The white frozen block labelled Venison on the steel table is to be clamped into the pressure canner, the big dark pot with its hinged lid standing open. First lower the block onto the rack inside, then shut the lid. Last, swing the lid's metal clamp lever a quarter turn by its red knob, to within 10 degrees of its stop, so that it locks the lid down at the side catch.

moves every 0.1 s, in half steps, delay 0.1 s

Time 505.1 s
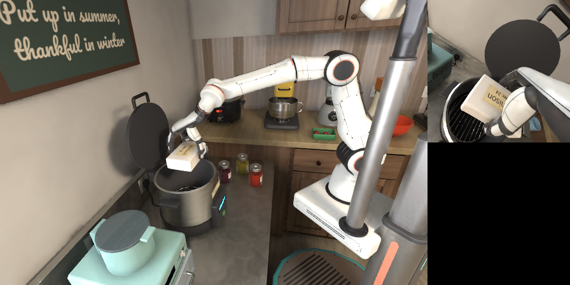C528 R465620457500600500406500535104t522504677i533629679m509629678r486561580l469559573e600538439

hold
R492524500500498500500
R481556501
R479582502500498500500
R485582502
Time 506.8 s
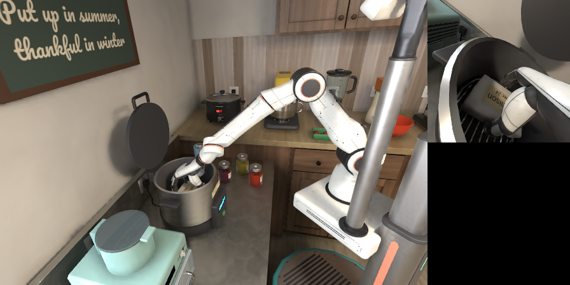C528 R461677458500600500406500534104t522504677i533629679m509629678r486561580l469559573e577551442

hold
hold
R502498499t500516500i499492500m500491499
Rt499500500i500499500m500499500
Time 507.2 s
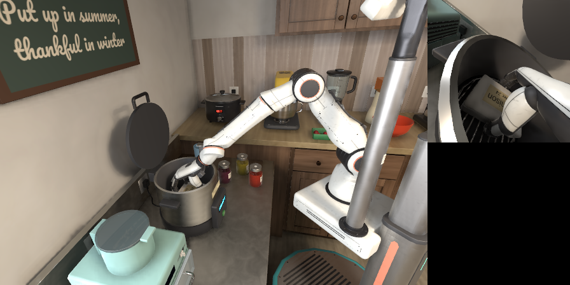C528 R461677458500600500406500534104t522504677i533629678m509629678r486561580l469559573e577551442

Rt500499500i500501500m500501500
Rt500499500i500502500m500502500
Rt500499500i500502500m500502500
Rt500499500i500503500m500503500
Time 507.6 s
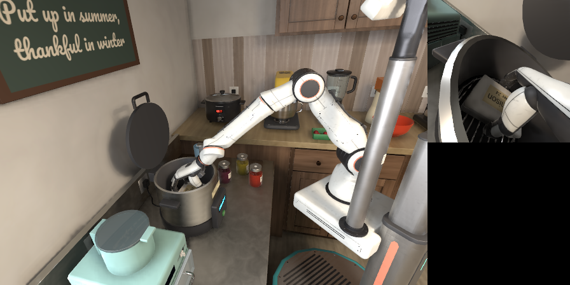C528 R461677457500600500406500534110t521501677i533632678m509632678r486561580l469559573e577551441

Rt500492500i500509500m500509500r500499502l500500503
Rt500490500i500507500m500511500r500497509l500499505
Rt500492500i500507500r500499507l501496506
Rr500499504l501498507
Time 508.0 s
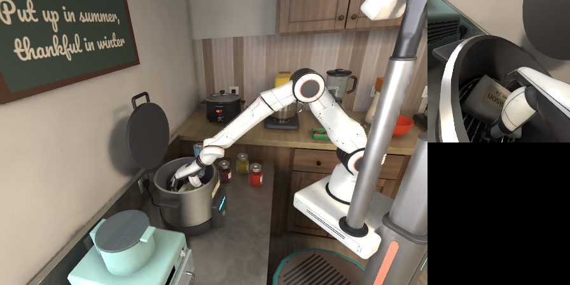C528 R461677457500600500406500534130t521491677i533641678m509643678r486558587l469557578e577551441

Rr500500503l500500504
Rl500501504
Rr500500503
Rr500500503
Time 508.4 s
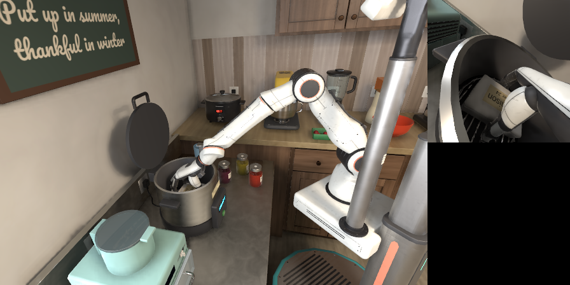C528 R461677457500600500406500534132t521490677i533643678m509643678r486558590l469557583e577551441

Rl501499501
Rr500499502
R502486499r500499502l501499501
R502466499
R502442501
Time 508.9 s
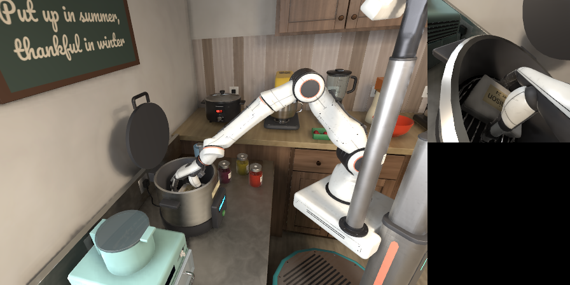C528 R461676457500600500406500534132t521490677i533643678m509643678r486557593l470556584e578551441

R504420501
R504408499
R502402499
R501402498
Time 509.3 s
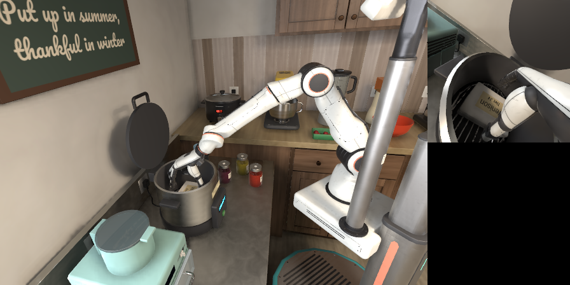C528 R461658457500600500406500534132t521490677i533643678m509643678r486557594l470555585e587545440

R502400501
R504398499499498502500
R511398497501498504500
R518402495504500509500
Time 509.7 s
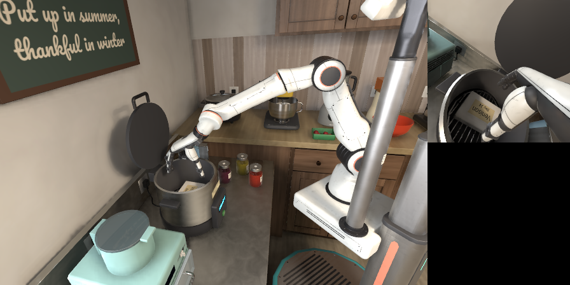C528 R461637457498600500406498533132t521490677i533643678m509643678r486557594l470555585e595540439

R527402493506500516500
R531414492508500517500
R529426492506500516500
R519450493504500509500
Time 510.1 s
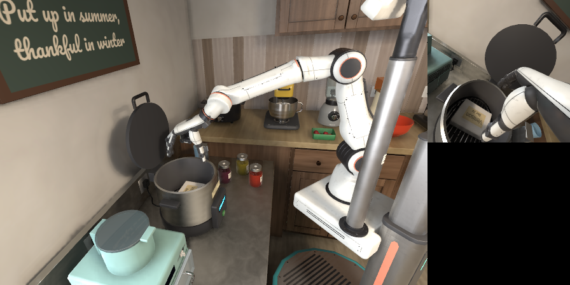C528 R465619456488599504406487533132t521490677i533643678m509643678r486557594l470555585e606536438

R509478496
R502496499500500500500
hold
hold
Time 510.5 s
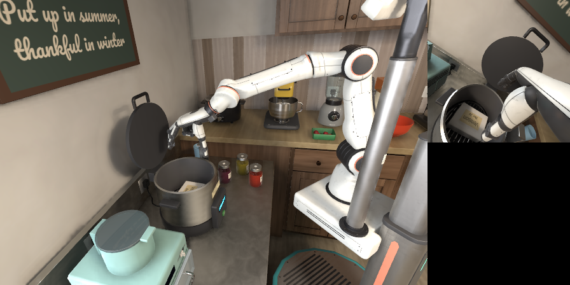C528 R467613455484598506407483533132t521490677i533643678m509643678r486557594l470555585e612535437

R495466503501500504500t500504500i500496500m500495500
R488432507504500509500t500510500i500490500m500489500
R483404508505500512500t500510500i500490500m500488500
R483398508505500512500t500509500i500491500m500488500
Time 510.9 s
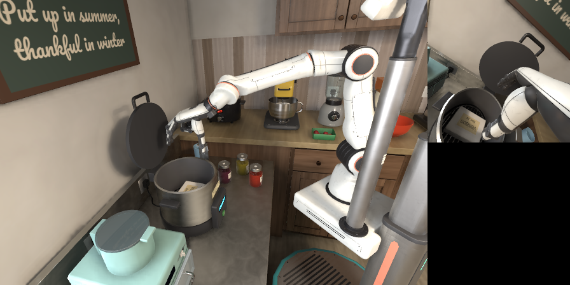C528 R465606456480598507408479532121t521495677i533637679m509638678r486557594l470555585e613534437

R481396507504500514500t500510500i500491500m500488500
R479392509504502514500t500510500i501491500m500488500
R481394509504502514500t500509500i501491500m500488500
R479396509506500514500t500509500i500490500m500488500
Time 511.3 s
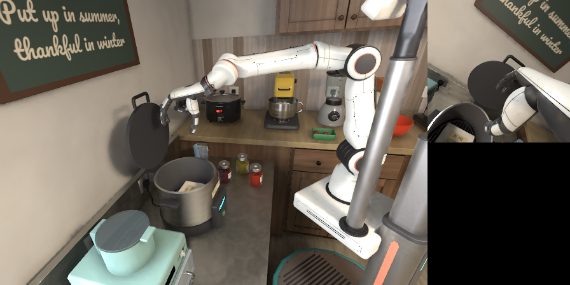C528 R459581458470595511411468532090t521510677i534623679m509619678r486557594l470555585e613534437

R476396510506500514500t500508500i500490500m500495500
R470402510504500514500t500509500i500490500m500495500
R456412517504500514500t500508500i500495500
R444426522503500511500t500503500i500496500
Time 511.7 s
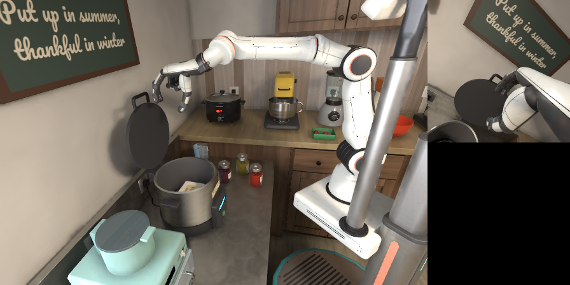C528 R452559460461591514414459531068t521521677i534610679m509610678r486557594l470555585e607536437

R430444526t500503500
R425460529501500504500t500503499i500496499m500497499r500500499l500500499
R430478528t500502500i500500499m500499500r499500500l500500499
R442486523l501500500
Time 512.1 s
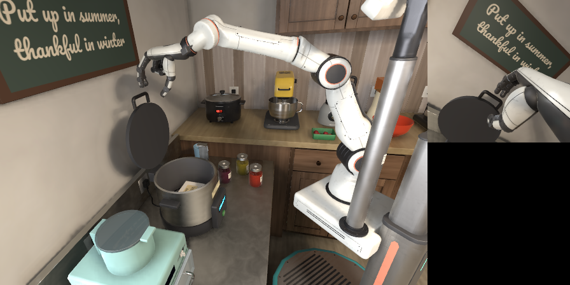C528 R437548466459590515415456530060t521525677i534606678m509607678r486557593l470555584e586545441

R467492515501502504500t500499500m500501500r500500501l500500501
hold
R504494499
hold
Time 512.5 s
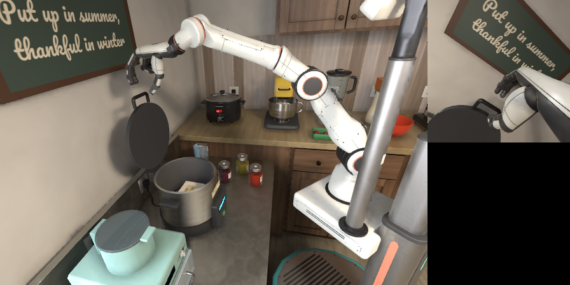C528 R430547469458589515416455531062t521525677i534608678m509608678r486557594l469555585e580549442

R501502498t500503500i500498500m500498500
R491516504t500506500i500496500m500495500
R483528510i500496500
R480538513t500505500i500496500m500495500
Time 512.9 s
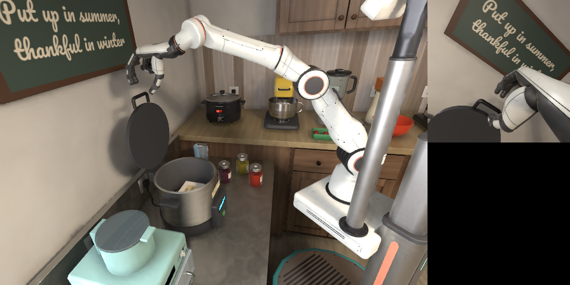C528 R429549469458589516416455531055t521529677i534605678m509604678r486557594l469555585e579550442

R480536513t500504500i500496500m500496500
R483530510t500504500i500496500m500496500
R485526508t500504500i500496500m500496500
R492516506t500504500i500496500m500496500
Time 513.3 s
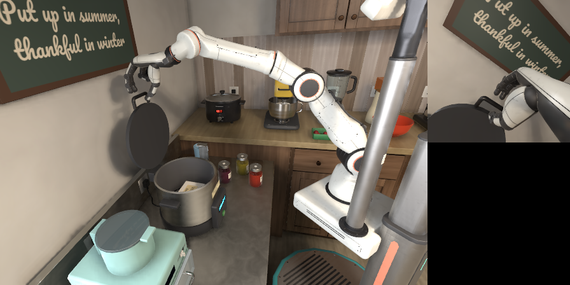C528 R424557472458589515416455531045t522534677i534600678m509599678r486557594l469555585e577552443

Rt500504500i500496500m500496500
Rt500505500i500496500m500496500
R509496496t500505500i500496500m500496500
R526498491t499505499i500496500m500496500
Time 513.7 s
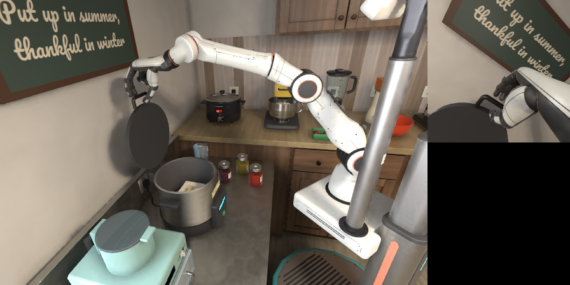C528 R423558472458589516416455531034t522539677i534595678m509594678r486557594l469555585e577551443

R549498483t499505500i500496500m500496500
R574502473i500496500m500496500
R591508465499502498500t500503500i500499500m500498499
R603518460t500504500
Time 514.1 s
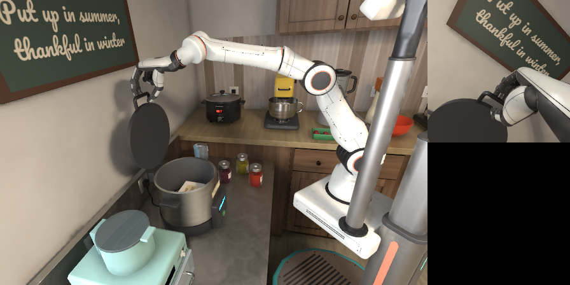C528 R434559469457589516417454531029t521545677i534594679m509594679r486557594l469555585e594540440

R605530461499500496500t500505500
R600540462m500497499
R600548462498500493500t500504500
R595552465t500504500
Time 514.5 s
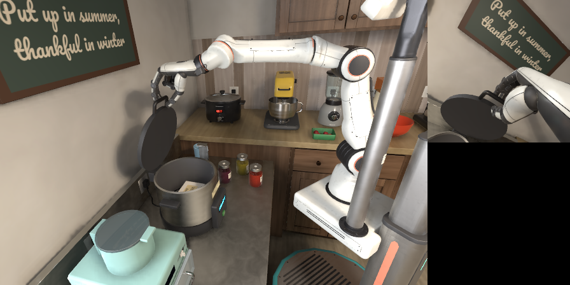C528 R452564462457589516417454531025t521549677i534596679m509596679r486557594l469555585e613534437

R593556466498500493500t500504500
R588564467t500504500
R583568470498500493500t500504500i499497499
R576574474t500504500
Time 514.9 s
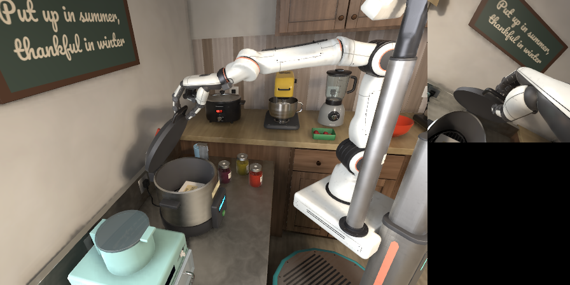C528 R474578453458590515416456532019t521554677i534596679m509594679r486557594l469555585e636532435

R569582476t500504500
R565588477500500494500t500499499m500498499l501500499
R558588477t500502498i499496499m500497499r500500498l501500498
R549592483497500495500t501506497i499495499m500496498r500500496l501500496
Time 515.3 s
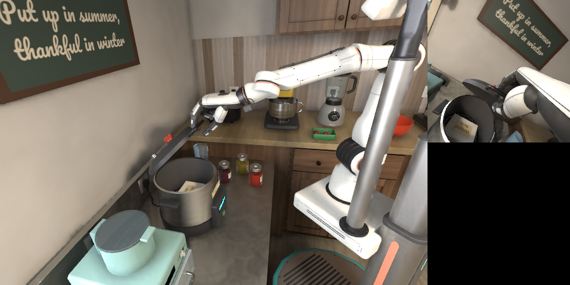C528 R489596448460591515415458532015t522557676i534595678m509592678r486557594l470555585e647533435

R542590485t501509497i499493499m500495498r500500496
R534584489499500496500i500495499r500500496l501501496
R530584490r500500496l501501496
R521576493m500501501r500500496
